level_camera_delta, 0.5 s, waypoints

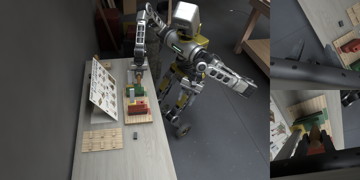R 22 879 939, 0 100 -1, 100 0 4, 33. L 270 770 627, -24 91 -34, -81 0 58, 53. Base. Camera 1102, 0 74 68, 100 1 0

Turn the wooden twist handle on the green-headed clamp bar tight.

R500500501500499500490 L500499500499501501500 B500500500
